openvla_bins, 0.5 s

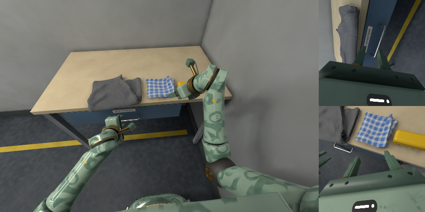R 82 -65 559, -38 7 92, 81 -46 36, 70. L -186 75 594, -3 -24 97, 10 97 24, 35. Base. Head -6 52. Camera 1317, 0 -62 -78

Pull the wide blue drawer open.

128 128 128 128 128 128 163 118 146 168 148 114 136 81 128 128 128 128 128
